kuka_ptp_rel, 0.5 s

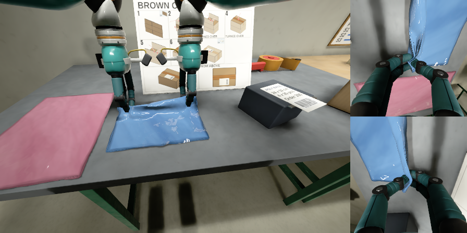R joints 81 33 -71 70 87 -89 53, 498 -88 32, -19 0 -98, 98 0 -19, 0, tips 0 -7 145, 12 4 146, -12 5 146. L joints 81 33 -70 71 86 -90 53, 496 90 32, -19 1 -98, -98 0 19, 0, tips 0 12 145, 12 -2 146, -12 -1 146. Torso joints 474. Base. Head -7 40. Camera 192 -10 235, 76 -9 -65, -12 -99 0

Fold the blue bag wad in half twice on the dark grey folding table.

R: PTP_REL {A1 0.06, A2 -0.15, A3 0.01, A4 -0.19, A5 0.00, A6 -0.03, A7 -0.03}
R: GRIP(28.3)
R: SET_thumb({thumb_x 0.0, thumb_y -32.2, thumb_z 10.0})
R: SET_index({index_x 0.0, index_y 28.4, index_z 7.6})
R: SET_middle({middle_x 0.0, middle_y 28.0, middle_z 7.6})
L: PTP_REL {A1 0.05, A2 -0.12, A3 -0.01, A4 -0.17, A5 0.01, A6 -0.01, A7 -0.04}
L: GRIP(27.9)
L: SET_thumb({thumb_x 0.0, thumb_y 27.6, thumb_z 10.1})
L: SET_index({index_x 0.0, index_y -28.9, index_z 7.4})
L: SET_middle({middle_x 0.0, middle_y -31.7, middle_z 7.6})
